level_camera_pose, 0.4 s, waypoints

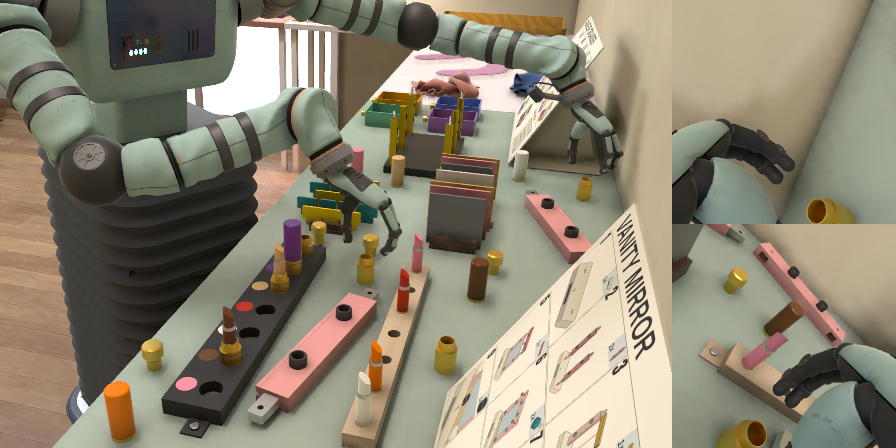R 52 445 869, 0 100 0, 87 0 -50, 50, tips 12 8 105, 20 70 105, 5 71 105. L 484 438 1187, -1 100 -1, -71 0 70, 50, tips 12 -8 105, 20 -70 105, 5 -70 105. Base. Camera 513, 1 43 90, 100 -1 0
R513611467500600500587500450050t500500500i500500500m500500500 L621610547499600499429500570050t500500500i500500500m500500500 B500500500

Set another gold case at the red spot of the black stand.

L621611547500600500429500570050t500501500m500499500
